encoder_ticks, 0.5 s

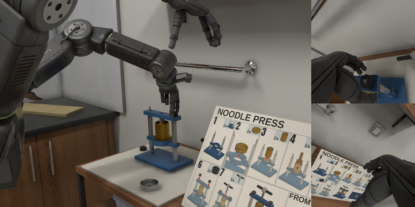R joints 157 29 -129 86 119 -71 42, 523 -158 461, 0 0 -100, 100 0 0, 81, tips 13 -10 103, 18 89 104, 3 90 105, -11 90 102, -24 88 86. L joints 126 22 -135 83 92 -80 112, 607 219 206, 0 0 -100, -47 -88 0, 50, tips 12 -8 104, 20 -70 105, 6 -70 105, -8 -34 55, -18 -33 50. Torso joints 638. Base. Camera 191 -936 515, 28 93 -22, 95 -30 -4
3838,2381,578,3023,3406,1237,2529,81,13,-10,103,18,89,104,3,90,105,-11,90,102,-24,88,86,3476,2294,511,2993,3098,1135,3326,50,12,-8,104,20,-70,105,6,-70,105,-8,-34,55,-18,-33,50,638,0,0,2048

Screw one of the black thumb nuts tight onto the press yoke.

3838,2381,578,3022,3407,1236,2529,81,13,-10,103,18,89,104,3,90,105,-11,90,102,-24,88,86,3503,2335,503,3056,3055,1215,3233,15,12,-25,105,20,-54,105,6,-55,105,-8,-34,55,-17,-33,49,637,0,0,2048
